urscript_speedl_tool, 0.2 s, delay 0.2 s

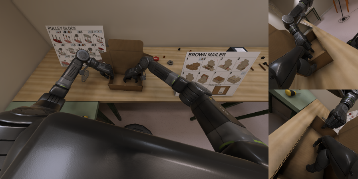R -31 578 409, -2 100 1, -100 -2 7, 48, tips 12 1 123, 16 85 125, 7 43 74, -10 40 66, -22 39 60. L -178 538 412, 16 99 -2, -98 16 8, 0, tips 15 -39 122, 16 -58 123, 7 -45 63, -10 -43 56, -22 -42 51. Base. Head 14 59. Camera 594, 0 86 51, 100 0 0

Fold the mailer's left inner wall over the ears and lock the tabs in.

speedl(in_tool([0.003, -0.001, -0.002, 0.00, 0.00, 0.00]), a=5) # right
rq_move(141) # right
set_thumb([0.010, 0.018, 0.001]) # right
set_index([-0.006, -0.001, -0.001]) # right
set_middle([0.000, 0.000, 0.000]) # right
set_ring([0.000, 0.000, 0.000]) # right
set_little([0.000, 0.000, 0.000]) # right
speedl(in_tool([0.003, 0.009, 0.043, 0.00, 0.00, 0.00]), a=5) # left
rq_move(254) # left
set_thumb([-0.001, 0.007, 0.002]) # left
set_index([-0.004, -0.007, 0.002]) # left
set_middle([0.000, 0.000, 0.000]) # left
set_ring([0.000, 0.000, 0.000]) # left
set_little([0.000, 0.000, 0.000]) # left
set_base([0.000, 0.000, 0.00])
set_head([0.00, 0.00])
